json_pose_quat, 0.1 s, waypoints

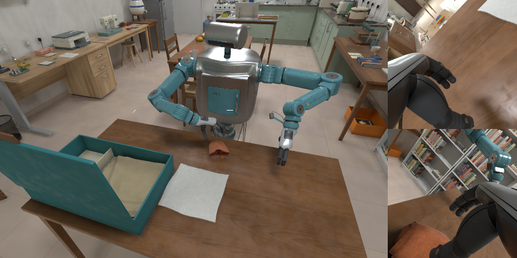R 472 25 917, -11 32 -94, -30 89 34, 73, tips 15 3 125, 21 90 126, 4 91 126. L 529 347 902, 0 0 -100, -100 0 0, 64, tips 15 -7 124, 21 -86 125, 4 -86 126. Base. Camera 1305 206 1592, -75 -26 -60, -31 95 -2
{"right": {"position": [0.472, 0.025, 0.917], "rotation": [0.029, 0.162, -0.971, -0.171], "gripper": 0.073, "thumb": [0.015, 0.003, 0.125], "index": [0.021, 0.090, 0.126], "middle": [0.004, 0.091, 0.126]}, "left": {"position": [0.529, 0.347, 0.902], "rotation": [0.000, -0.706, 0.708, 0.000], "gripper": 0.064, "thumb": [0.015, -0.007, 0.124], "index": [0.021, -0.086, 0.125], "middle": [0.004, -0.086, 0.126]}, "base": [0.000, 0.000, 0.000]}

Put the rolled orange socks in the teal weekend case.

{"right": {"position": [0.473, 0.028, 0.915], "rotation": [0.028, 0.163, -0.972, -0.167], "index": [0.021, 0.089, 0.125]}, "left": {"position": [0.528, 0.347, 0.902], "rotation": [0.000, -0.709, 0.705, 0.002]}, "base": [0.000, -0.001, 0.000]}
